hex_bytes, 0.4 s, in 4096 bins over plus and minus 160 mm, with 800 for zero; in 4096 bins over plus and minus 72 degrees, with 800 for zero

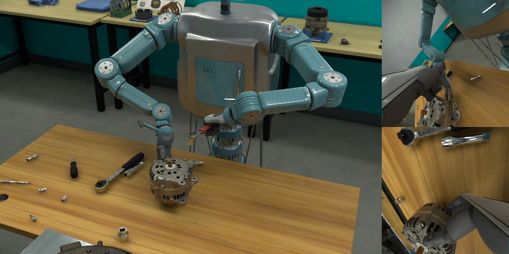R -92 864 1269, 21 1 -98, -4 100 1, 80, tips 29 0 125, 20 96 127, 2 94 126. L 59 776 1292, -19 98 1, 77 16 -62, 0, tips 55 -100 78, 24 -43 55, 5 -41 54. Base. Camera 958, -1 48 87, 100 1 0

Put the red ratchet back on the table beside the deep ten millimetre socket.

80080080080080080024B7E253387F7FD9937F37FD8FD81A800800800800800800FFF800800800800800800800800800800800800
